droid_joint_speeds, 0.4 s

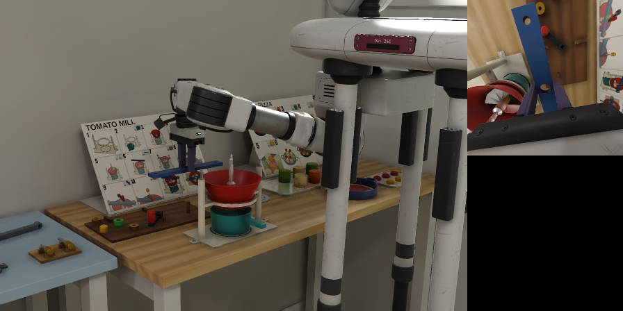R joints -77 106 87 113 74 86 56, 666 147 173, 1 1 -100, 100 -4 1, 32. Torso joints 686. Base. Camera -654 1184 622, 71 -66 -24, -68 -74 1

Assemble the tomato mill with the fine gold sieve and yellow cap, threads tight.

[-0.36, 0.11, -0.51, 0.48, -0.35, 0.18, -0.28, 1.00, 0.002, 0.000, 0.000, 0.000]
